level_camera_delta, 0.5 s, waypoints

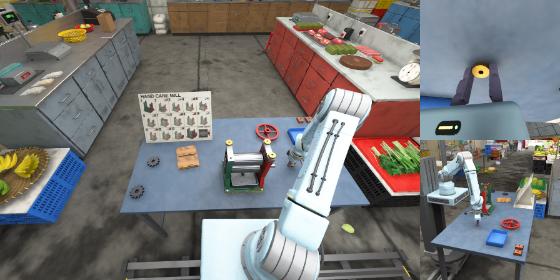R 449 763 474, 1 100 0, -90 1 -43, 29. Base. Head 0 49. Camera 779, 0 76 65, 100 0 0

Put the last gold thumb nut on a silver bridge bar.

R481322494500450500490 B500500500
